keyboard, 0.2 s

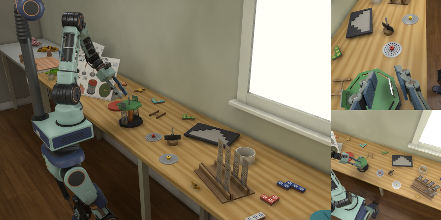R -274 736 1862, 62 70 -35, -49 0 -87, 40. Base. Camera 1809, -1 42 91, 100 2 0

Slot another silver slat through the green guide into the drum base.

B -2 -8 0.0
